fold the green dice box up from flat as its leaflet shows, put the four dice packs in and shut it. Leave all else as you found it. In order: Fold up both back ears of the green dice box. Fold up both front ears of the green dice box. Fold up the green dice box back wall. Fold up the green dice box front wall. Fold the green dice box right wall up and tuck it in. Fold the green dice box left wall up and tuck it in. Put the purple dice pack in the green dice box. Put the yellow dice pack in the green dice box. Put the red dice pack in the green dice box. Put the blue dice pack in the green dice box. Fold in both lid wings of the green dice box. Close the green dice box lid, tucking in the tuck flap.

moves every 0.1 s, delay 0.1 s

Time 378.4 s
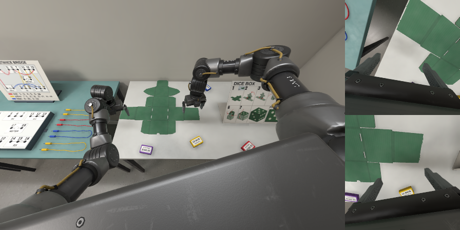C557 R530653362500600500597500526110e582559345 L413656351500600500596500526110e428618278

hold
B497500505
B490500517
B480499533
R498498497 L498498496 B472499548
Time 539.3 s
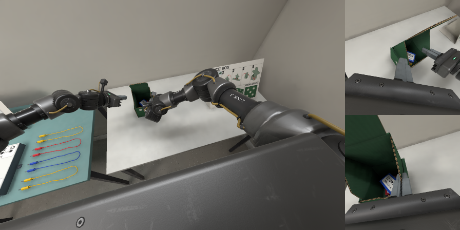C557 R463651383481547586598501521003e533578339 L426630371542563565584500446000e363571277

L491473512507517495500
L501473514507516494500
L511474516507516493500
L523475517507516492500
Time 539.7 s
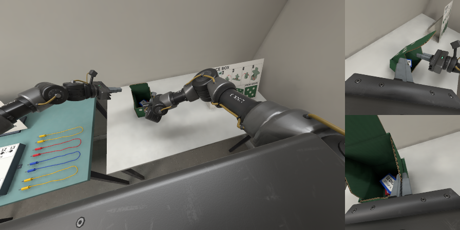C557 R463651383481547586598501521003e533578339 L423619377562553558569500427000e361566277

L534478517506515493500
L544488512504509495500
L548498506
L535509493500499499500
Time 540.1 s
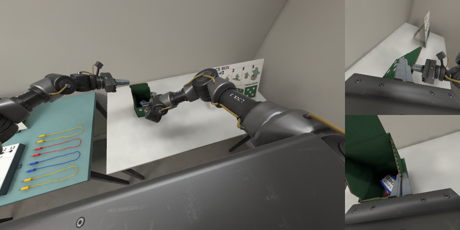C557 R462651383481547586598501521003e533578338 L438612382575543550555500417000e369566286

L516514484500497500500e495511491
L504518482500496500500e491511487
L502520486500495500500
L503523490499495500500
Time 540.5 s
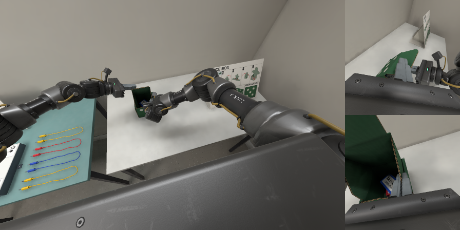C557 R463651383481547586598502521003e533578339 L445617377573542553558501419000e369570285

L503525493499495500500
L505523492500496500500
L507522490500496501500
L506521494500496501500
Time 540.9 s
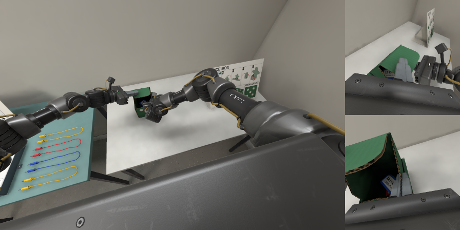C557 R463651383480547586598502521003e532578338 L447626373570542558564500423000e368577280

L503519500499496500500
L500513502499497500500
hold
hold
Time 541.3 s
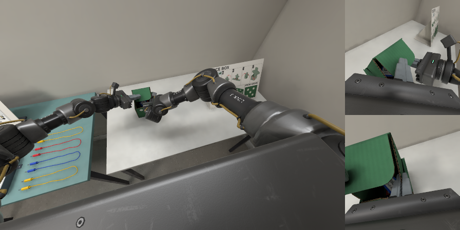C557 R463651383481547586598502521003e533578339 L448632373567543561567500426000e370582279

hold
R500500501500500500528
R502500501
R503500502
R504499500499498499500
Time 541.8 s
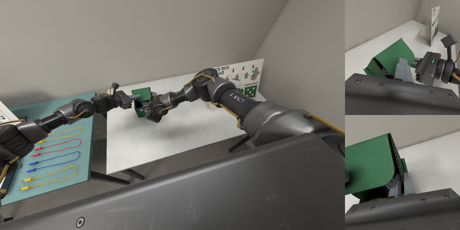C557 R463651383480547586598502521017e533577339 L448632373567543561567500426000e370582279

R507494492500491499500e516486510
R512489484500485500470e523471516
R515486484499482500500e521459517
R516485489498482499500e517456514
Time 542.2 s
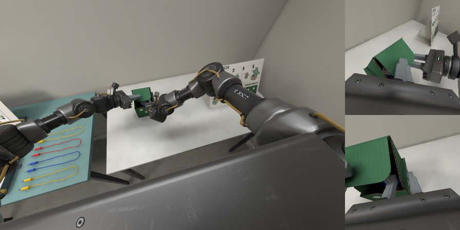C557 R466649380471547583595501532031e539571342 L448632373567543561567500426000e370582279

R515484498497482497500e521458512
R514483506496482496500e526463509 Le500498501
R512482512495482495500e535469507
R511481515495483495500e538479505
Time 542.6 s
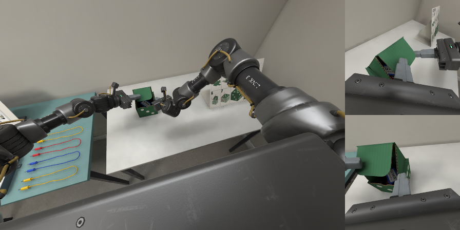C557 R472642378453552571583500555000e547554348 L448632373567543561567500426000e370582280

R510482516495483495500e539483502 Le500503500
R509482516495482495500e535482500
R505483518496482495500e525485500
R500487518496483495500e514492500
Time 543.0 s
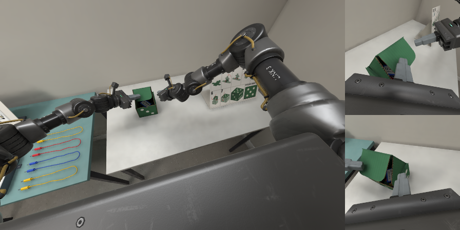C557 R476634385441560554567499574000e562546349 L448631373567543561567500426000e370582279

R491490521496483495500e504500500
R483494523496482495500e492508500 Le501498502
R475499523497482495500e478514500
R469500523498483496500e462514500
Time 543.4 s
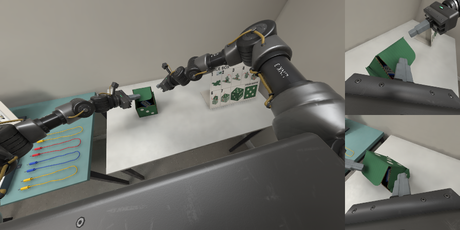C557 R473630393434567534546499589000e564545349 L448631373567543561567500426000e370581280

R463504511498487497500
R457503499499492498500
R454503488
R457504482500499500500
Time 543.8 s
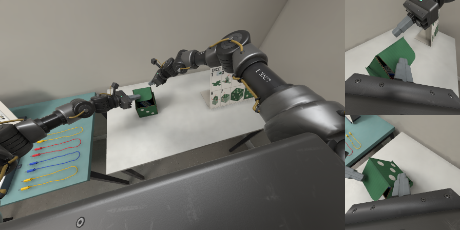C557 R458631398432571519527500596000e548551348 L448632373567543561567500426000e370581279

R472503486
R490501495
hold
hold
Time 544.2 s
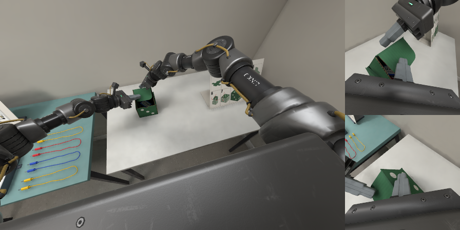C557 R446632393432571519526500596000e538554346 L448632373567543561567500426000e370581280

hold
R504503495 L505509500500496500500
R507506491500499500500 L509517500500493500500
R507507490 L509521501500495500500
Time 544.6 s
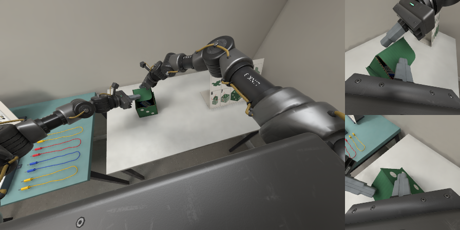C557 R446633393432571519527500596000e539554346 L448633373566543562569500427000e371582279

R505506490e505498501 L504520503
R503507491 L500521502
R502508492 L497521501
R502508492 L497521498
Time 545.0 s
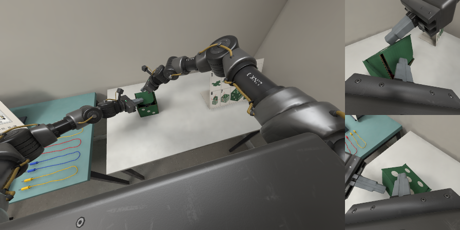C557 R448636388432571518526500597000e542554347 L450641374563543565572500430000e374588279

R501508492 L497519496500499500500
R501508493 L499515496
R502509493 L499514496
R502508494 L500511497
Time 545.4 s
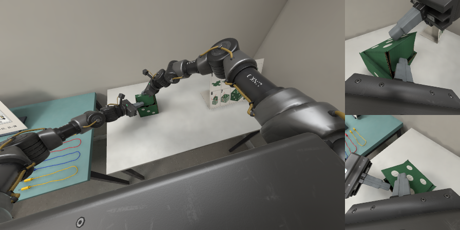C557 R449639385432571518526500597000e543556347 L450649372563542565572500431000e376593277

R501507495 L500509497
R501504498 L500504498
hold
hold
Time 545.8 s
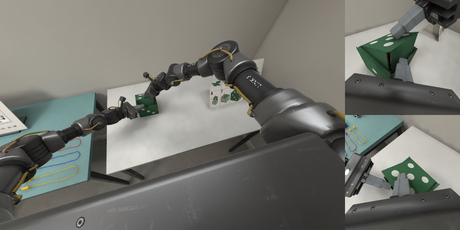C557 R450642383432571518526500597000e544557347 L450653371563542565572500431000e377595276

L499500501
hold
L493497492500500501540
L482491476499499501540e474488483
R502504500 L471484470496498503540e464478479
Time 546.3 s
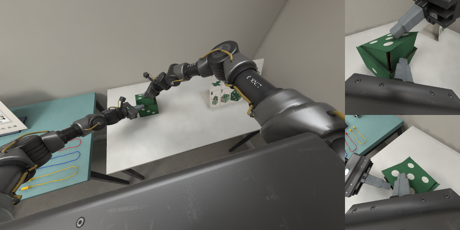C557 R449642383431571518526500597000e544557347 L449652369563543565572500431000e376595275

R504510499500501499500 L466478476491497507538
R506516498 L464475485488496510500
R506518497 L465474491486496511500
R504518495 L466474493486496512500
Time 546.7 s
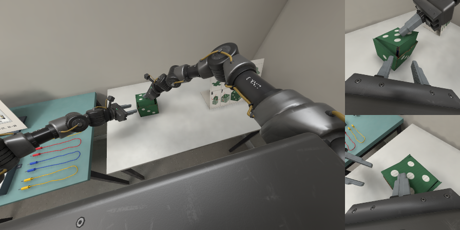C557 R451645383432571519526500596000e545560347 L436644360555555563575500434050e363582270

R501517493e501516497 L465474494486495512500
R499513493 L472479494489496509500
R498509493 L486489496494498505500
R498506495
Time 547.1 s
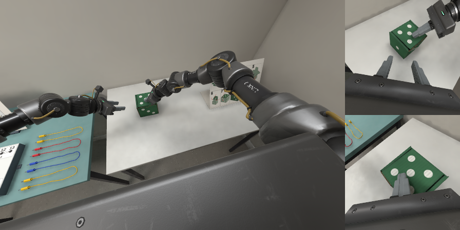C557 R451652380432571519527500596000e545565345 L421634357541573555580500439050e356567270

R498506496
R499505498 L500500501
hold
hold
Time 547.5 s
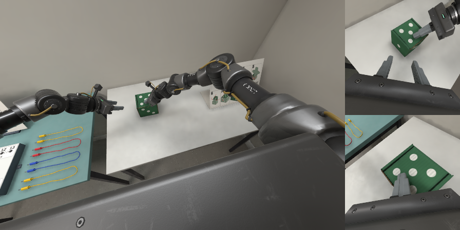C557 R451653379432571519527500596000e545567345 L421633356540574553580500440050e356566271

hold
hold
L499501501
R499503498
hold
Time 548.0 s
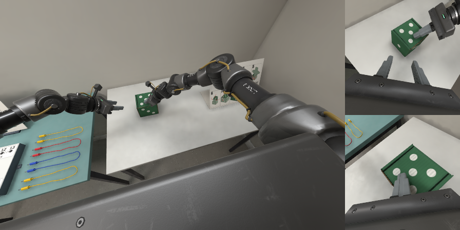C557 R451653379432571519527500596000e545567345 L420633357540574553580500440050e356566271

hold
R504487498500500500540
R512472498500501499540
R525468500500502499540
R537477498499503499540e537475506
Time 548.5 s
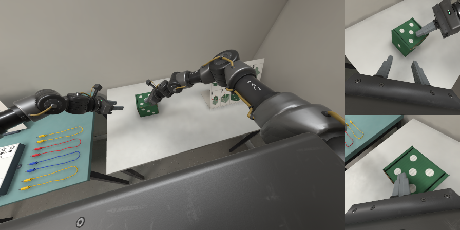C557 R453648378433571520527499596003e549563346 L420634356540574553580500440050e357566271

R545483497499504499532e540477504
R548484497499505499500
R549485496499505498500 L500500500
R548485496499504498500
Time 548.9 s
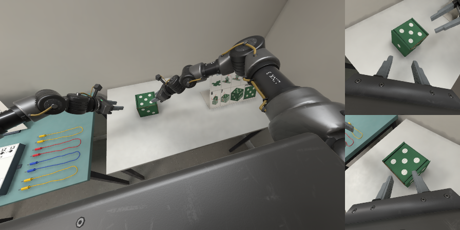C557 R470640378435572523533500594050e565553348 L420633356540574553580500440050e356566271

R548485496499504498500e543483493
R545487496499504498500e539483492
R528491498e523487495
R510498499
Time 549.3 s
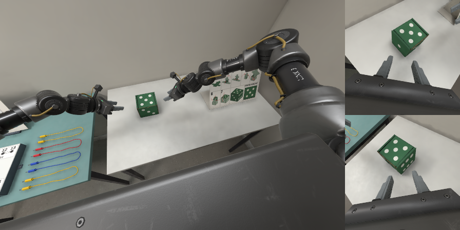C557 R490635376439574527539499592050e584547346 L420634357540574553580500440050e357566271

R500499501
hold
hold
hold
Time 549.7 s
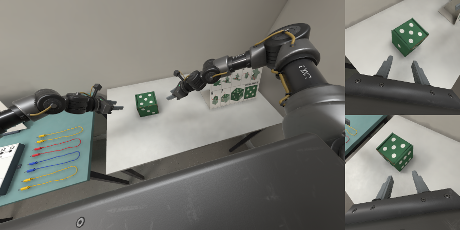C557 R493633376439575527540500592050e586545345 L420633356540574553580500440050e357565271

hold
hold
R500500499
hold
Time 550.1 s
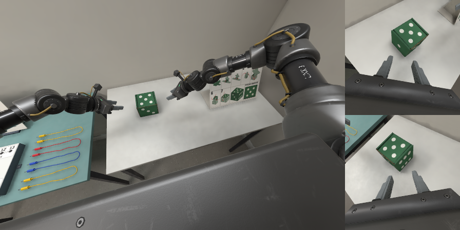C557 R493633376439575527540500592050e586545345 L420633356540575553580500440050e356565271

R500500500500501500500
hold
hold
hold
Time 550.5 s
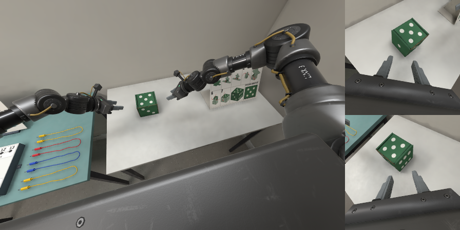C557 R493633376439575527540500592050e586545345 L420633356540574553580500440050e357565271

hold
hold
hold
hold
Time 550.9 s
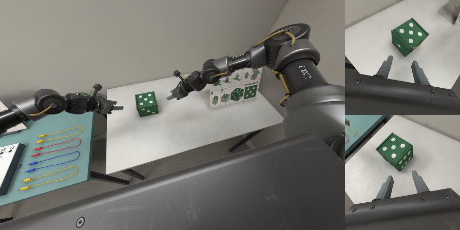C557 R493633376439575527540500592050e586545345 L420633356540574553580500440050e357565271

hold
hold
hold
hold
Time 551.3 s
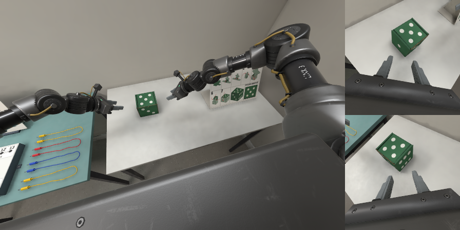C557 R493633376439575527540500592050e586545345 L420633356540574553580500440050e357565271

done
